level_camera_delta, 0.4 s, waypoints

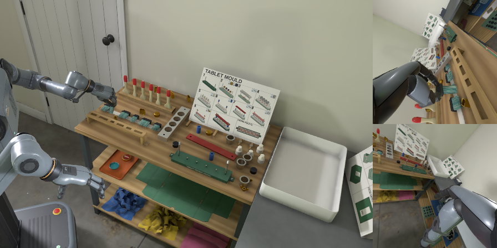R -271 824 620, 0 100 0, 95 0 32, 96, tips 17 -13 122, 29 106 123, 6 107 125, -18 107 121. L -311 1012 1321, 27 87 42, -96 20 21, 5, tips 15 -32 123, 25 -61 124, 6 -45 64, -14 -43 57. Base. Camera 1161, 4 65 76, 100 -7 0

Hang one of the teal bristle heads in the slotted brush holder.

R500500499 L500490450542500480495t504485495i499514494m500500501r500501500 B500500500
